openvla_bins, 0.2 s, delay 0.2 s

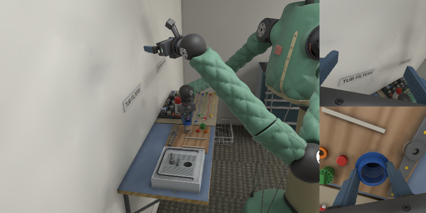R 180 96 1678, 7 91 41, -95 19 -25, 44. L -1 -246 1002, -53 -25 81, 82 -39 41, 110. Camera 884, -7 -91 -41

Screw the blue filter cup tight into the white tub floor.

124 137 90 128 117 123 79 128 128 128 128 128 128 255
